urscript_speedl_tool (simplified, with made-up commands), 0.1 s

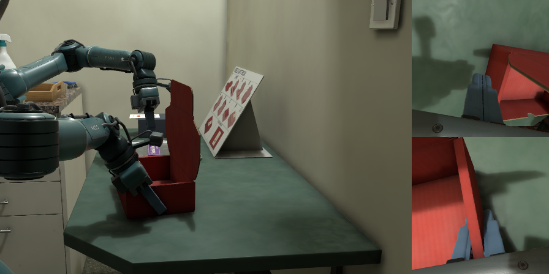R -97 363 885, 53 83 17, 30 0 -95, 9. L -145 270 1178, 16 93 -32, 27 -35 -90, 0. Base. Camera 1185, 0 23 97, 100 -1 0

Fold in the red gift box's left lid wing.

right: speedl(in_tool([0.000, 0.000, 0.000, 0.00, 0.00, 0.00]), a=5)
right: rq_move(240)
left: speedl(in_tool([0.134, 0.001, -0.035, -0.63, -0.08, -0.03]), a=5)
left: rq_move(250)
set_base([0.000, 0.000, 0.00])
